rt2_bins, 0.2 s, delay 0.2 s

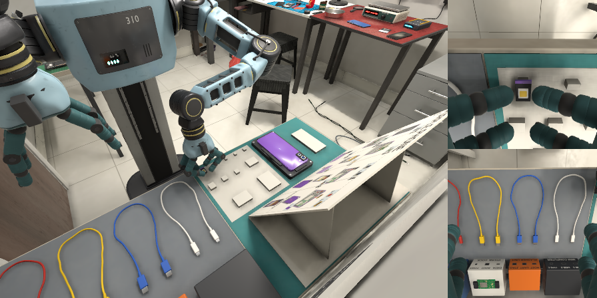R 463 -199 1046, 0 0 -100, 0 100 0, 112, tips 19 -66 131, 19 66 131, -19 66 131, -19 -66 131. L 426 48 776, 24 0 -97, 1 100 0, 13, tips 19 15 109, 19 -15 109, -19 -15 109, -19 14 108. Base. Camera 809 -123 1297, -59 37 -71, 56 83 -3

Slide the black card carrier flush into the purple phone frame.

0 128 128 128 128 128 128 0 128 128 128 128 128 128 128 128 128 128 128 128 128 128 127 128 128 128 226 128 128 128 128 128 128 128 128 128 128 128 128 128 128 128
